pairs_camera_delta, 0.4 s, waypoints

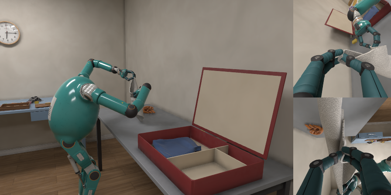R -87 -15 1909, -37 28 88, -91 8 -41, 0, tips 0 -7 143, 12 7 145, -12 7 145. L -119 -186 1973, 80 34 -50, -42 90 -6, 0, tips 0 5 142, 12 -6 144, -12 -7 144. Base. Camera 608, 0 -98 -18

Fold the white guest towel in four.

R: position x=-1 y=-1 z=-5 rotation rx=-0.7 ry=+0.1 rz=-0.3 thumb thumb_x=+0 thumb_y=+19 thumb_z=-12 index index_x=+0 index_y=-16 index_z=-8 middle middle_x=+0 middle_y=-16 middle_z=-8 | L: position x=-3 y=+2 z=+1 rotation rx=-11.1 ry=-5.4 rz=+6.3 thumb thumb_x=+0 thumb_y=-19 thumb_z=-11 index index_x=+0 index_y=+15 index_z=-8 middle middle_x=+0 middle_y=+16 middle_z=-8 | base forward=+0 left=+0 turn_left=+0.0
